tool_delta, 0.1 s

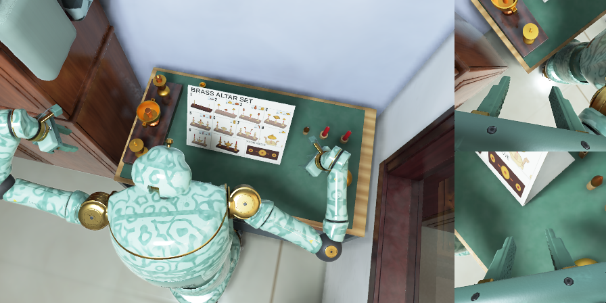R 272 1267 422, -30 92 27, 67 0 74, 44. L -535 1033 425, 28 95 15, 45 1 -89, 58. Base. Camera 1444, -2 94 35, 100 2 0

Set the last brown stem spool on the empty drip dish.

R444502504501498498500 L500500501 B500500500
